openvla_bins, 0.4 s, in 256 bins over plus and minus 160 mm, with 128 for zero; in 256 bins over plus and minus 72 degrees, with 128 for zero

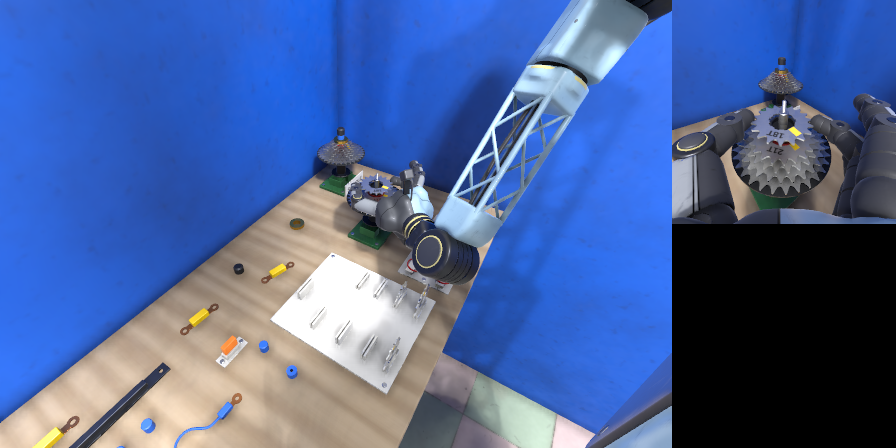R 98 -89 787, -31 -53 79, 95 -21 23, 72, tips 0 -51 176, 30 94 176, 0 44 173, -30 95 176. Camera 597, -1 -75 -66

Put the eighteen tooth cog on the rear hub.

128 129 129 129 127 129 96 128 128 128 128 128 128 128 128 128 128 128 128
